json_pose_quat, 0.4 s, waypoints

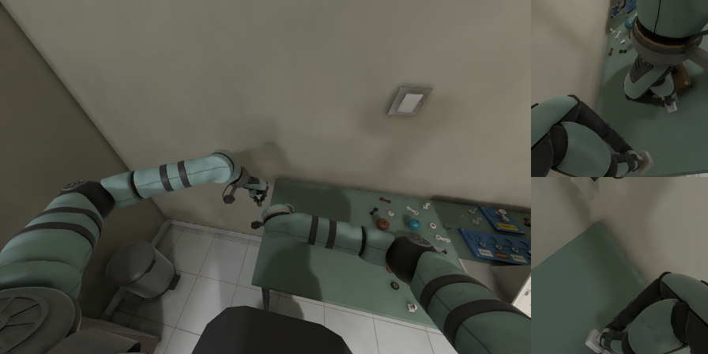R 461 12 72, 5 -16 -99, 99 -11 7, 0, tips 13 34 104, 14 44 106, 5 38 53. L 471 118 158, 0 0 -100, -50 87 0, 0, tips 13 -34 104, 14 -45 105, 5 -38 53. Base. Head 11 41. Camera 114 18 646, 69 15 -71, 20 -98 -1
{"right": {"position": [0.461, 0.012, 0.072], "rotation": [0.079, 0.744, 0.663, -0.034], "gripper": 0.000, "thumb": [0.013, 0.034, 0.104], "index": [0.014, 0.044, 0.106], "middle": [0.005, 0.038, 0.053]}, "left": {"position": [0.471, 0.118, 0.158], "rotation": [0.000, -0.259, 0.966, -0.001], "gripper": 0.000, "thumb": [0.013, -0.034, 0.104], "index": [0.014, -0.045, 0.105], "middle": [0.005, -0.038, 0.053]}, "base": [0.000, 0.000, 0.000], "head": [0.199, 0.720]}

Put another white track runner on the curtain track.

{"right": {"position": [0.461, 0.007, 0.071], "rotation": [0.080, 0.744, 0.663, -0.035], "thumb": [0.014, 0.043, 0.101], "index": [0.015, 0.036, 0.103]}, "left": {"position": [0.471, 0.119, 0.158], "thumb": [0.015, -0.042, 0.102], "index": [0.015, -0.037, 0.102], "middle": [0.005, -0.038, 0.052]}, "head": [0.198, 0.720]}
